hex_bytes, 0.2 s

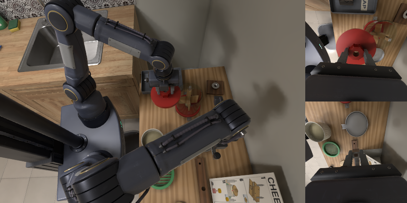R 138 628 154, 0 100 0, 100 0 3, 21. L -19 647 378, 0 100 0, 100 0 -3, 46. Base. Camera 886, -10 89 45, 99 11 0

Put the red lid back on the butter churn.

800800800800800800FFF89CA066C87F07FE3B6AB9800800800
